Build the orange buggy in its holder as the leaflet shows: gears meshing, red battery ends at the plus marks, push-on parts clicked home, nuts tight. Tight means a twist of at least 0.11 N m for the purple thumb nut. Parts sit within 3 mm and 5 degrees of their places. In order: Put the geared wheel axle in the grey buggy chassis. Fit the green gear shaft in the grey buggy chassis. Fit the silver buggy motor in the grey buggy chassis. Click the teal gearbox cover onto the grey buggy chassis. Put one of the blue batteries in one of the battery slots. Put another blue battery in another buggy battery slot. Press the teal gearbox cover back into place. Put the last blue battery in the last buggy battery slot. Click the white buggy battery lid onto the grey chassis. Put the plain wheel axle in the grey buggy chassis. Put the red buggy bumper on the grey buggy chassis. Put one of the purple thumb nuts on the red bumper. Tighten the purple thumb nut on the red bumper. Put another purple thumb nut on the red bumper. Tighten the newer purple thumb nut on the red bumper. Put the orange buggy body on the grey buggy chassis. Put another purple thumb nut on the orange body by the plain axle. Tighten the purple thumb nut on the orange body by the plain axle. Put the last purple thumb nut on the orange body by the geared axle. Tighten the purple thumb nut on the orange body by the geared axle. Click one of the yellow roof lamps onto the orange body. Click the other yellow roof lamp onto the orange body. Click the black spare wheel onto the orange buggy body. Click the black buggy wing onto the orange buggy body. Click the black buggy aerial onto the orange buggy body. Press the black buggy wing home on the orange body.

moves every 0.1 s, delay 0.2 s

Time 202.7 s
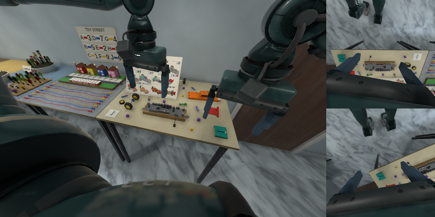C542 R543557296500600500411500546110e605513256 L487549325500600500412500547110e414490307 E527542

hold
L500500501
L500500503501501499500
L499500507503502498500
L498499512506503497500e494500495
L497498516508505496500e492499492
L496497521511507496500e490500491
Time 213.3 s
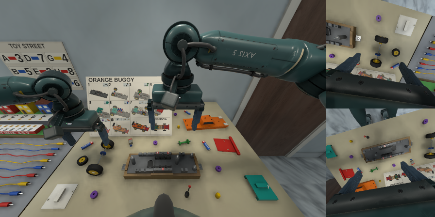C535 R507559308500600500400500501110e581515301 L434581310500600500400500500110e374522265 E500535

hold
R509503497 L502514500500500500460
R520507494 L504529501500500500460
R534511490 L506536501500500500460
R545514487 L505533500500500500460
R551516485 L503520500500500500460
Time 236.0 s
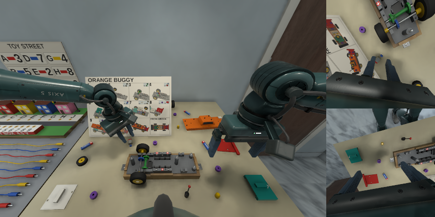C535 R549573294500600500400500501110e620530274 L460594329516598506421517441029e391517286 E500535

L496510503502511500500
L499503501
hold
hold
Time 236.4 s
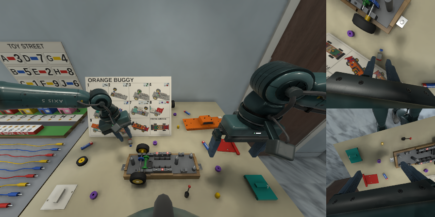C535 R549573294500600500400500501110e620530274 L457599332520598507408521468029e390521286 E500535

L502505501
L504511501
L505516502
L505518502
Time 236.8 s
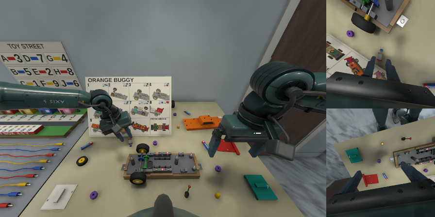C535 R549573294500600500400500501110e620530274 L459602332520598507408521468029e391521287 E500535

L504515501
L502510500500501500500
L501505501
hold
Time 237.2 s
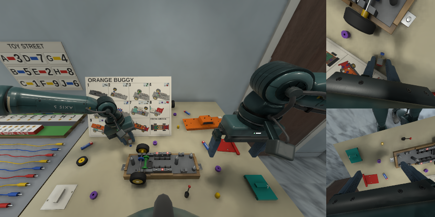C535 R549573294500600500400500500110e620530274 L460608333520598507407521468029e393524290 E500535

hold
L500500500500500500480
hold
hold
hold
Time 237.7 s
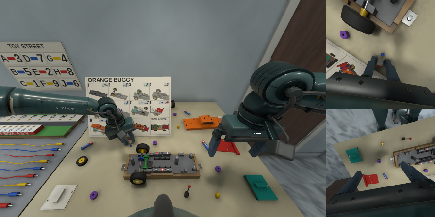C535 R549573294500600500400500500110e620530274 L460608333520598507407521468020e393524290 E500535

hold
hold
L500491500500499500500
L501480499500497500500
L505469495498487501500
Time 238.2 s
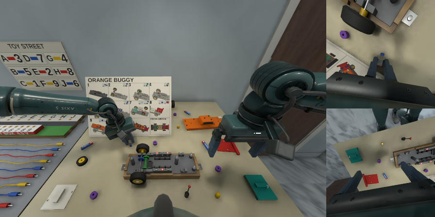C535 R549573294500600500400500501110e620530274 L460608333520598506407521468018e393524290 E500535

L509463490495475502500e508474496
L513467487493464503500e515470499
L515476484492456504500e519472502
L516484483493452504500e522474503
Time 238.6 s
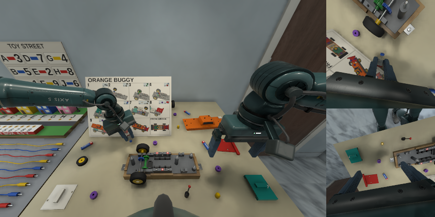C535 R549573295500600500400500501110e620530275 L463593329515599507423516438018e395514288 E500535

L516489482494451504500e524475503
L516492482495452504500e528476503
L516494483497452504500e529476502
L516496483498451505500e532477501
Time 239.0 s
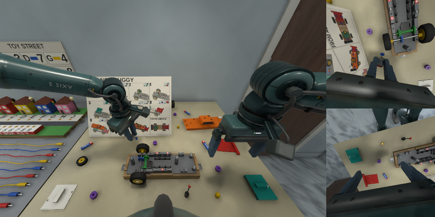C535 R549573295500600500400500501110e620530275 L470588322504600504482505402018e406503289 E500535

L516497482499451505500e534477499
L516499482501451505500
L516499483502451505500
L516501483503451506500
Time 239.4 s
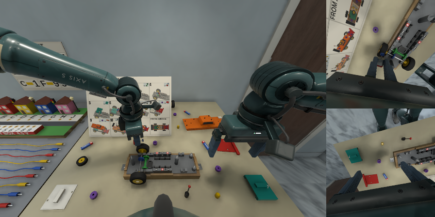C535 R549573294500600500400500500110e620530274 L476586315495600503543505410018e420493289 E500535

L516504483504451506500e546481492
L516509483506452506500e549484490
L515513484507456506500
L511516489505469504500
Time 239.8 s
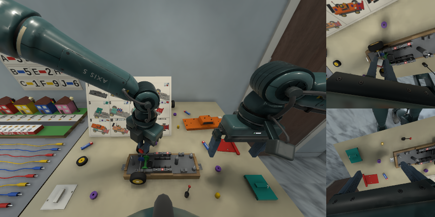C535 R549573295500600500400500501110e620530275 L483588307485599501591514461018e439486286 E500535

L505516495503484502500
L502511498501494500500
hold
L500500500500500500500
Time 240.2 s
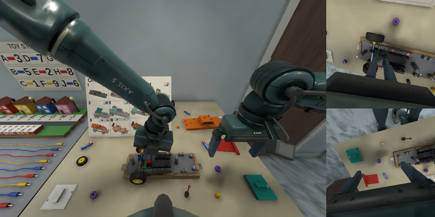C535 R549573294500600500400500501110e620530274 L487594303479598500598521500018e450486285 E500535

hold
L500500500
L500502499504500500500
L499504499509499500500
L499506499511499501500e515493489
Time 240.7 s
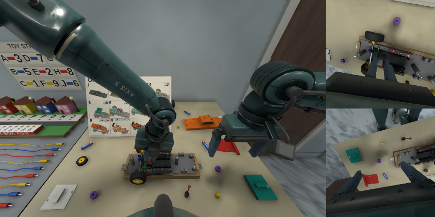C535 R549573294500600500400500501110e620530274 L487594303479598501598521500018e451485284 E500535

L500508499509500501500e512498495
L500507499505500500500e506502501
L500505499e500503504
L500503499e496504506
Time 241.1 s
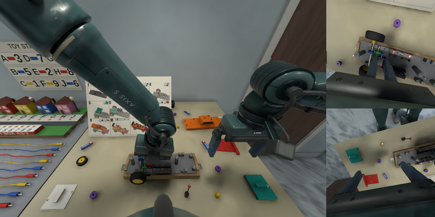C535 R549573295500600500400500501110e620530274 L486598303478597514598521504018e456484282 E500535

L500501499e494504506
L500500499497500500500
L500501499492500500500
L500502499489500500500
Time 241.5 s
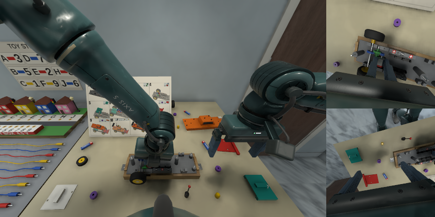C535 R549573294500600500400500500110e620530274 L486598303478597513598521504018e454486284 E500535

L500502499489500499500
L500501499493500500500
L500501499497500500500
hold
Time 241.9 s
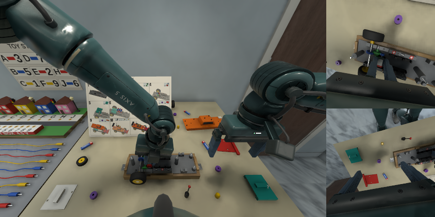C535 R549573294500600500400500501110e620530274 L486599303479598501598521501018e448491290 E500535

hold
L500500499500499500510
L500500499500499500506
L500500500
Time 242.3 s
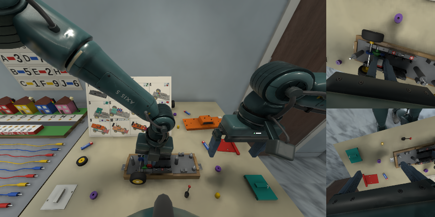C535 R549573294500600500400500501110e620530274 L486599303479598500598521501021e448491290 E500535

hold
hold
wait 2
L501497500
L501494500
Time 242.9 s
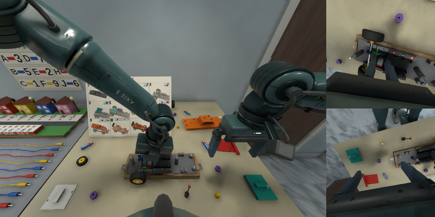C535 R549573294500600500400500501110e620530274 L486599303479598499598521502024e448491290 E500535

L502492500
L501493500500500499476
L500496500500500495500
L499499499500500489500
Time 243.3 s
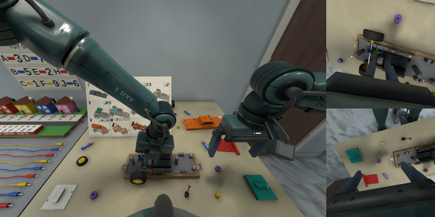C535 R549573294500600500400500501110e620530274 L487596303479598500598521502020e447490290 E500535

L498500499500500486500
L498500499500500487500
L499502499500500492500
L500504500
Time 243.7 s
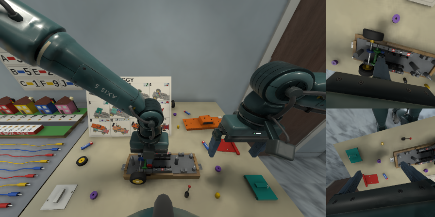C535 R549573294500600500400500500110e620530274 L486596302498600500600502502000e436489289 E500535

L500506500
L500507500
L500506500
L500508500
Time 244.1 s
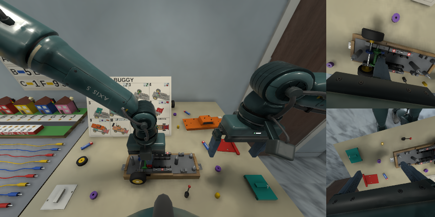C535 R549573295500600500400500501110e620530275 L486597302499600500600501502000e435490290 E500535

hold
hold
R507504503500508501460 L499497500
R515509506500517502460 L496487501
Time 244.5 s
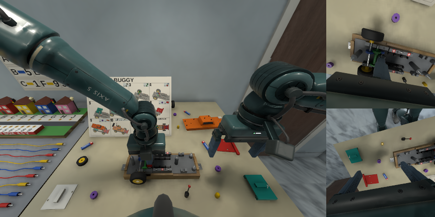C535 R549573295500600500400500502110e620530275 L487598303499600500600501502000e435490290 E500535

R524515507499528503460 L484474507
R531520506499537504460 L469469513e453498486
R535522504498543504460 L454475519e434516490
R536523500497544504460 L446484523500500500525e426534492
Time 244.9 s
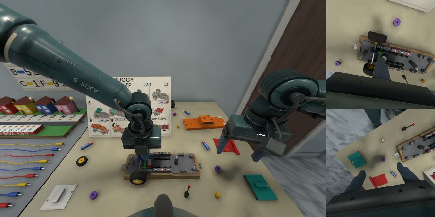C535 R559579297496600500408496538079e627535264 L480589305499600500600501502000e423489286 E500535

R534523494497544505460 L441490525e428544490
R533523489496543505465 L440492526e439544485
R532523483495543504500 L440493526e451539481
R529522481495541503500 L442494525e464530480
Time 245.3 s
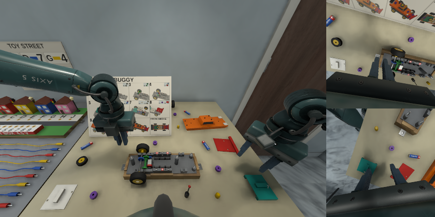C535 R575590294488599500458495591039e633541243 L453582317500600500600500502024e394505281 E500535

R522517482496532503500 L453495520e478516483
R515512486497522502500 L466496514
R507506493498511501500 L483498508
R502502498 L494499503
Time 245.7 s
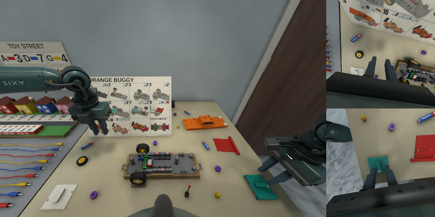C535 R583596287484599500498500600026e634543225 L436580324500600500600500502025e382514273 E500535

hold
hold
R499506500
R498512499
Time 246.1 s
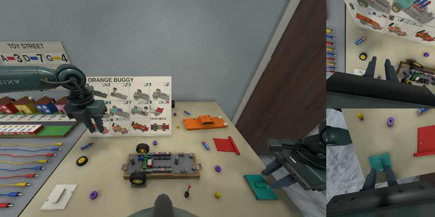C535 R584597286484599500501500600026e634543224 L434580325500600500600500502025e382514273 E500535

R498517499500499500500
R497518500
R498515500
R498511500
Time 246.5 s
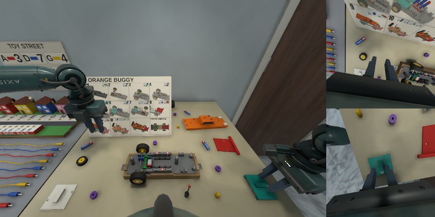C535 R583604286484599500500500600026e634543225 L434580325500600500600500502025e382514273 E500535

R499506500
hold
hold
R500500500500500500473
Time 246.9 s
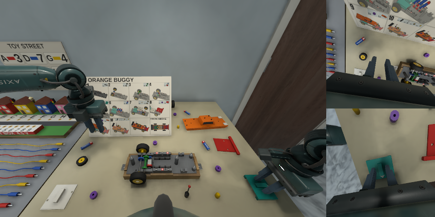C535 R582606286484599500500500600026e634543226 L434580325500600500600500502025e382514273 E500535

hold
hold
hold
hold
hold
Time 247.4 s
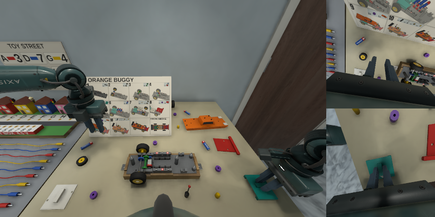C535 R582607286484599500500500600011e634543226 L434580325500600500600500502025e382514273 E500535

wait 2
R497493500
R491486501
R475481504
R459480507
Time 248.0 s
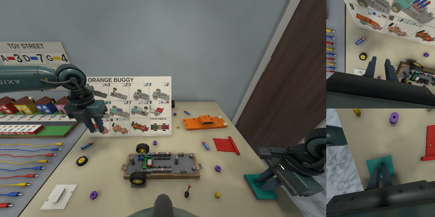C535 R581604286484599500500500600011e634543227 L434580325500600500600500502025e382514273 E500535

R448480509
R444481510e489492567
R443482510e481487570
R443483510e473486570
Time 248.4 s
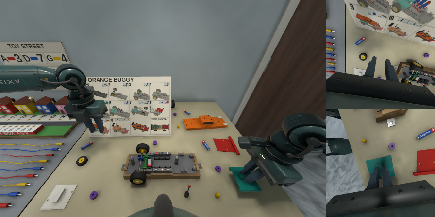C535 R557595291485599500499500600011e632542250 L434581325500600500600500502025e382514273 E500535

R444483509e466487566
R443482509e460484561
R443482510 L500501500
R443482510
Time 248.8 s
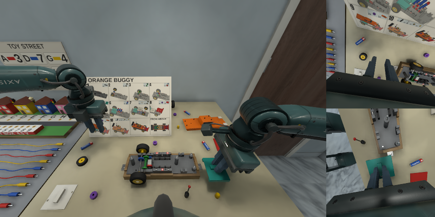C535 R533587295485599500500500600011e618534279 L434580325499600500600501502025e382514273 E500535

R443483509
R443483509
R443483509
R443486510e444485522
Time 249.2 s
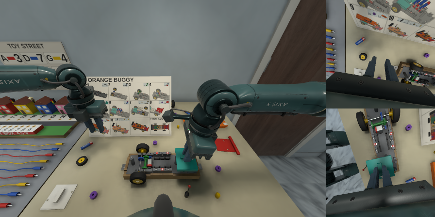C535 R509579299485599500500500600011e595528298 L434580325499600500600501502025e382514273 E500535

R445496510
R450509509
R464523507
R479532505
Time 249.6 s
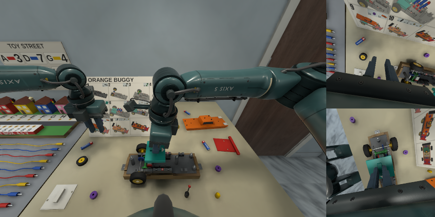C535 R489578303485599500500500600011e571525306 L434580325499600500600501502025e382514273 E500535

R491530503
R497522502
R500512501
hold
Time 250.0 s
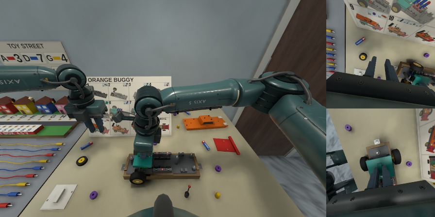C535 R483591304484599500500500600011e566531308 L434580325500600500600500502025e382514273 E500535

hold
R500500500
hold
R500503500
R500507500
R500509500
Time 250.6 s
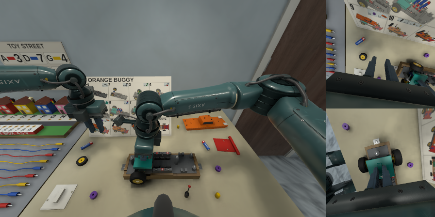C535 R483592304484599500500500600011e566532308 L434580325500600500600500502025e382514273 E500535

R500509500500500501500
R500509500
R500509500
R500509500
